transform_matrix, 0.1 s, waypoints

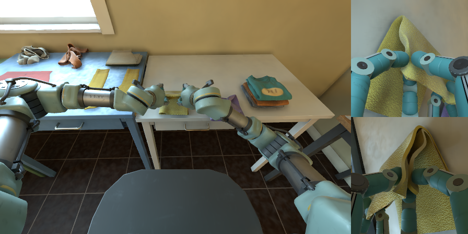R 607 -41 865, 78 25 -57, -55 -17 -82, 6, tips 0 -13 145, 9 5 143, -9 4 144. L 608 60 867, 79 -24 -57, 55 -16 82, 4, tips 0 11 144, 8 -4 144, -9 -4 144. Base. Head 0 49. Camera 104 0 1294, 66 0 -75, 0 -100 0
right matrix: 0.303 -0.547 0.780 0.607 -0.953 -0.172 0.250 -0.041 -0.002 -0.819 -0.574 0.865; gripper: 0.006; thumb: 0.000 -0.013 0.145; index: 0.009 0.005 0.143; middle: -0.009 0.004 0.144
left matrix: 0.287 0.547 0.786 0.608 0.958 -0.162 -0.238 0.060 -0.003 0.821 -0.571 0.867; gripper: 0.004; thumb: 0.000 0.011 0.144; index: 0.008 -0.004 0.144; middle: -0.009 -0.004 0.144
base: 0.000 0.000 0.000
head: -0.001 0.850

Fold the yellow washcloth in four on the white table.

right matrix: 0.303 -0.547 0.781 0.601 -0.953 -0.173 0.249 -0.041 -0.001 -0.819 -0.573 0.861; gripper: 0.000; thumb: 0.000 -0.003 0.140; index: -0.001 -0.001 0.137; middle: 0.003 -0.001 0.137
left matrix: 0.287 0.547 0.786 0.601 0.958 -0.162 -0.237 0.061 -0.002 0.821 -0.571 0.863; gripper: 0.000; thumb: 0.000 0.003 0.140; index: -0.003 0.002 0.137; middle: 0.003 0.002 0.137
base: 0.001 0.000 0.000
head: -0.001 0.833
